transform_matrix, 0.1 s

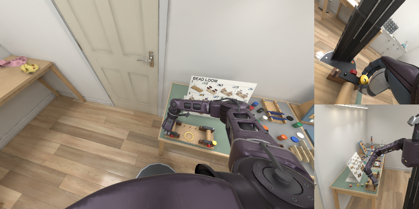R 359 -122 89, 0 0 -100, -80 60 0, 22, tips 13 21 105, 20 56 106, 5 56 106, -8 34 55, -18 33 50. Base. Head -8 55. Camera 123 -12 747, 57 -8 -82, -14 -99 0
matrix: -0.603 -0.798 -0.003 0.359 -0.798 0.603 0.002 -0.122 0.000 0.004 -1.000 0.089; gripper: 0.022; thumb: 0.013 0.021 0.105; index: 0.020 0.056 0.106; middle: 0.005 0.056 0.106; ring: -0.008 0.034 0.055; little: -0.018 0.033 0.050
base: 0.000 0.000 0.000
head: -0.141 0.959

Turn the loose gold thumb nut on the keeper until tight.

matrix: -0.789 -0.614 -0.003 0.358 -0.614 0.789 0.004 -0.123 0.001 0.005 -1.000 0.089; gripper: 0.003; thumb: 0.015 0.045 0.096; index: 0.018 0.045 0.102; middle: 0.005 0.045 0.100; ring: -0.008 0.034 0.053; little: -0.018 0.033 0.048
head: -0.143 0.958
